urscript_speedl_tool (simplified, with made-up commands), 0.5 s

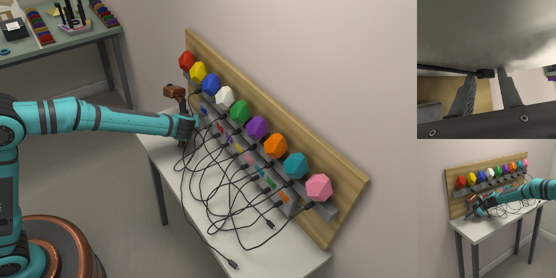R -88 925 1004, 1 56 83, -100 7 -3, 31. Camera 1761, 0 72 69, 100 0 0

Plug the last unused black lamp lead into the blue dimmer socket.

speedl(in_tool([0.000, 0.001, -0.001, 0.00, 0.00, 0.00]), a=5)
rq_move(254)
